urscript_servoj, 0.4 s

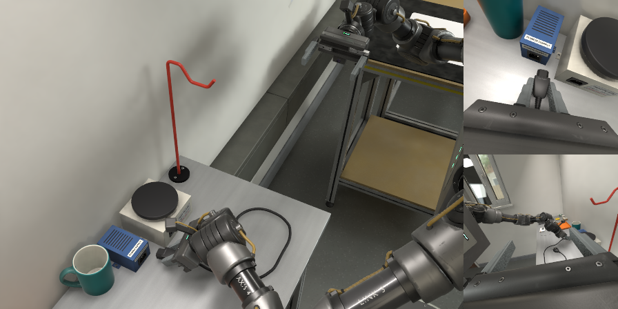R joints 47 42 -24 123 -51 21 -103, 454 -93 1205, 2 100 -7, 100 -2 2, 110. L joints 45 44 -47 96 -57 -54 -69, 642 348 883, 64 9 -76, 15 -99 1, 29. Torso joints 770. Camera 208 878 1894, 32 -63 -71, -89 -46 0
servoj([0.8204, 0.7320, -0.4233, 2.1501, -0.8980, 0.3688, -1.7907]) # right
rq_move(0) # right
servoj([0.7863, 0.7679, -0.8285, 1.6764, -0.9975, -0.9493, -1.2064]) # left
rq_move(188) # left
set_torso([0.770])

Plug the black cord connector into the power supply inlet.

servoj([0.7265, 0.8839, -0.8699, 1.6520, -0.6611, -0.7502, -1.5454]) # left
rq_move(255) # left
